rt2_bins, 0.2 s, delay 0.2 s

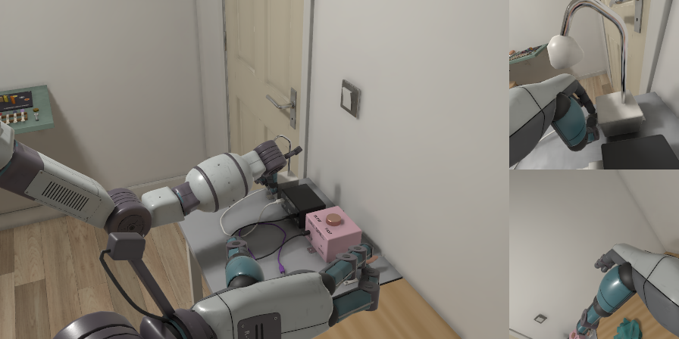R 628 -307 611, 30 92 -26, 95 -31 2, 119, tips 21 -14 152, 30 130 154, 6 130 155. L 723 704 37, 24 16 -96, 46 -89 -3, 0, tips 21 -44 133, 26 -74 137, 9 -56 79. Base. Camera 541 -752 994, 8 85 -51, 99 -10 -1

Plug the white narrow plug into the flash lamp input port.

0 128 128 128 128 128 128 0 128 128 128 128 128 128 128 128 128 122 119 140 128 128 119 234 129 132 128 127 123 127 128 129 132 128 128 128
